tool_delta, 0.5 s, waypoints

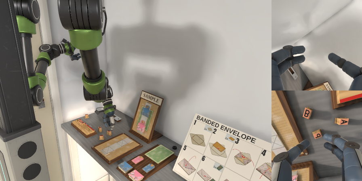R -160 670 1128, 0 100 1, -54 -1 84, 32, tips 0 -25 146, 12 24 147, -12 24 147. L -341 257 1358, 54 35 77, 69 -70 -16, 48, tips 0 33 129, 12 -32 131, -12 -32 131. Base. Camera 727, 0 36 93, 100 0 0

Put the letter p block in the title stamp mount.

R500500509501501501500t500500500i500499500m500500500 L500500500500500500501t500500500i500501500m500501500 B500500500
